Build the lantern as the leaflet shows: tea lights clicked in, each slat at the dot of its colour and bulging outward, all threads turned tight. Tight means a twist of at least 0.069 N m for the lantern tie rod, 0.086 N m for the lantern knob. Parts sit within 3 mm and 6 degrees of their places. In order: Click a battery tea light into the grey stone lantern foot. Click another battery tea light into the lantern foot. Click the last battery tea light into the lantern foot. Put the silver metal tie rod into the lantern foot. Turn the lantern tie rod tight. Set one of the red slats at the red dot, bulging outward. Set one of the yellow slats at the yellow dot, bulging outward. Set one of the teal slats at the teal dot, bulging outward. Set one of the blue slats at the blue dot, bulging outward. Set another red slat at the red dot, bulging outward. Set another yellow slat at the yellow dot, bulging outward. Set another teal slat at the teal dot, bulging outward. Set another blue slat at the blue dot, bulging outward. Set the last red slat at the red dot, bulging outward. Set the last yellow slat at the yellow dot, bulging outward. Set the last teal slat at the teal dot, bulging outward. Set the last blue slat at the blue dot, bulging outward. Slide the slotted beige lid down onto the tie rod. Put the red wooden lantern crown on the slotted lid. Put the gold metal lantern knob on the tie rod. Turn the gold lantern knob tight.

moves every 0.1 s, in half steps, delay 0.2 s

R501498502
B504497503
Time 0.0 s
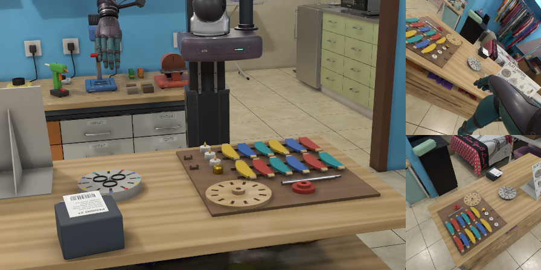C518 R435581690500600500511500401096t515488623i521606624m504606625r487607622l472604602e496473717

B515491509
B529482517
B540475523
B546472526
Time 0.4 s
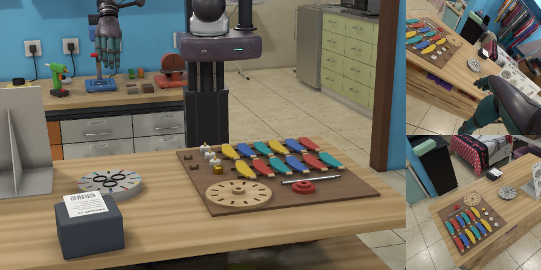C518 R435580684500600500513500401096t515488623i521606624m504606625r487607622l472604602e494473711

B544473525
B536478521
R502498506 B523486514
hold
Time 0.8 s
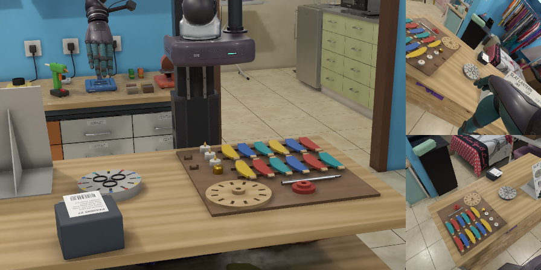C518 R433581658500600501520500402096t515488623i521606624m504606625r487607622l472604602e490473691

hold
hold
hold
hold
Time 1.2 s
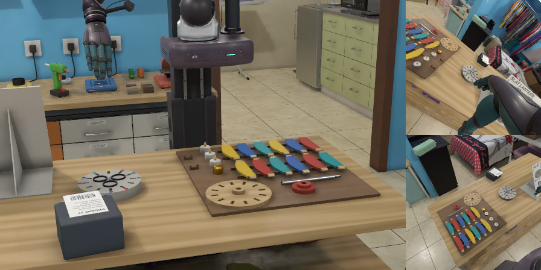C518 R433581657500600500521500402096t515488623i521606624m504606625r487607622l472604602e490473689

hold
hold
hold
hold
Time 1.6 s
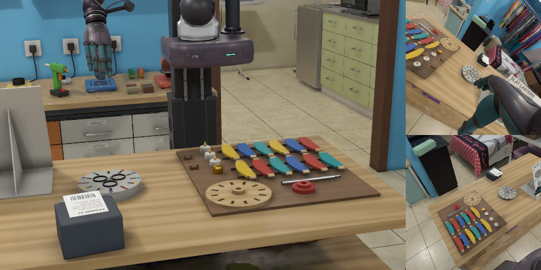C518 R433581656500600500521500402096t515488623i521606624m504606625r487607622l472604602e490473689

Ri499500500m500490500r500497501
Ri497500500m500466493r500476499l501488505
Ri495500500m501445471r501442481l504457504
Ri495500500m502451457r502440455l507437480
Rm501473462r503462450l506450456
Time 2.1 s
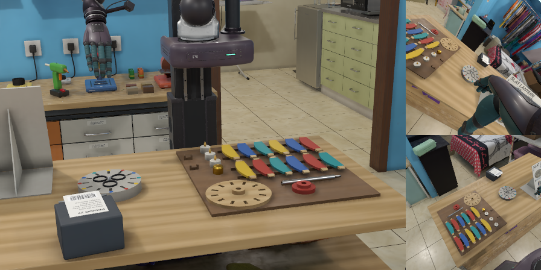C518 R433581656500600500521500402085t515488623i518605624m505570616r487577620l473587608e490473689

Rm501492480l503478458
Rm501498493r501499489l500498477
Rm501500495r500500498l500501492
Rm500500496r500501496l500501496
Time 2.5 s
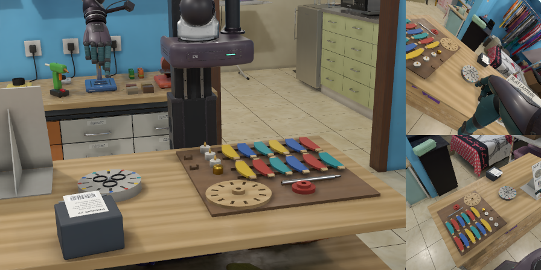C518 R433581656500600500521500402072t515488623i515605624m506543579r490539570l479538564e490473689

R503496501t500506502i500488502
R516484499500506500500t500512502i500483502
R536478494500514500500t500511501i500485501
R573496485500532500500t500511500i500489500
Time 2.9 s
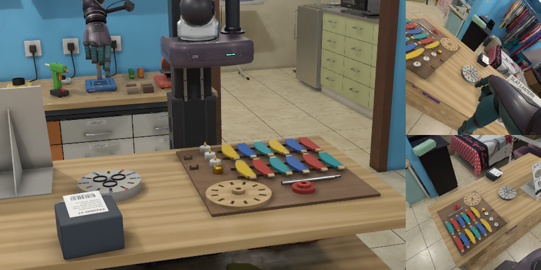C518 R433580655500600500521500402061t515493625i515595626m506543575r490540567l478539560e491473689

R602528478498548501500t500509499i500489500
R623558474500558500500t500510500i500490500
R630574474500564500500t500511500i500496500
R629580475500566500500t500502500i500498500
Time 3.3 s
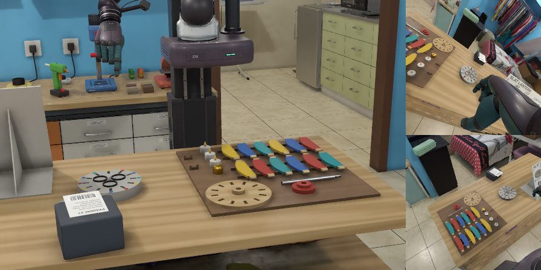C518 R444581653500600500504500400042t515505624i515582626m506543575r490540567l478539560e498469695

R628582478502568499500t500510499i501488498m500500498r500500498l501500499e613528481
R628584481503568501500t500503500i500498500m500500499r500500499l501500500
R628584478501568502500t500504500
R627582477499566503500t500501500m500500501r500500501
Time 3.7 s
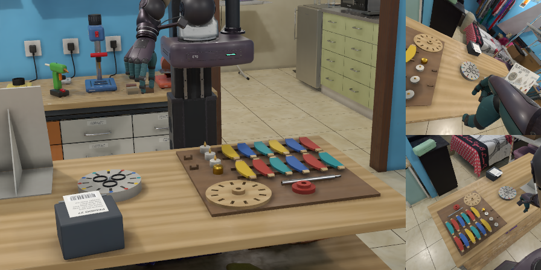C518 R467596648501600500464500407027t515516624i516572625m506543573r490540565l479539559e517471696

R626580475498566501500
R626582475497566499500
R620584476497564499500
R600582482499552498500
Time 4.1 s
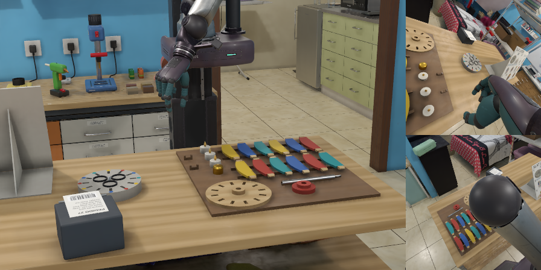C518 R487609644500600500433500426028t515517624i515577626m506543574r490540566l479539560e547486695

R574572486500538500500
R542550495500522500500
hold
hold
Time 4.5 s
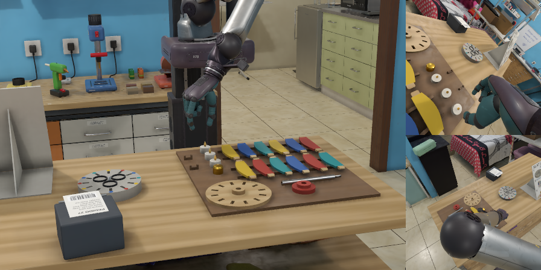C518 R501620641500600500417500444028t515517624i515577626m506543574r490540566l479539560e560497697

hold
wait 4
R496498500
hold
hold
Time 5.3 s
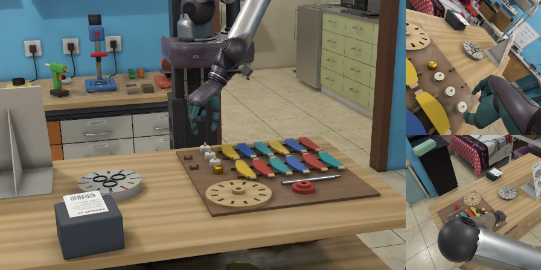C518 R502622641499600500416499446028t515517624i515577626m506543574r490540566l479539560e563501697

hold
R498502504
R498524504
R497548507
R496568505
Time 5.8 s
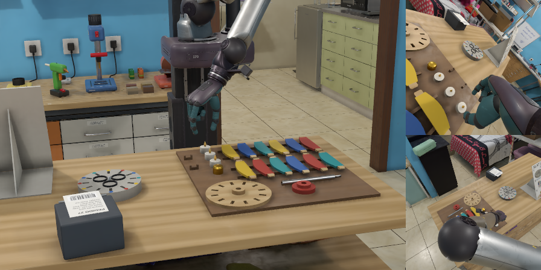C518 R502622641499600500416499446028t515517624i515577626m506543574r490540566l479539560e563502697

R496572505
R495554503
hold
hold
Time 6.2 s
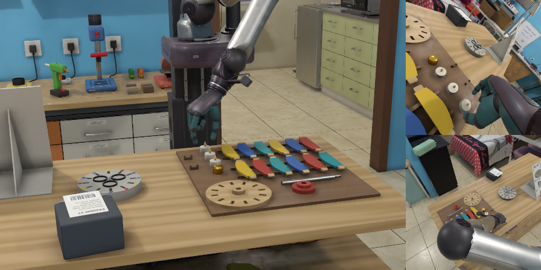C518 R502632642499600500416499446028t515517624i515577626m506543574r490540566l479539560e566512692

hold
hold
R498500501
R498504501
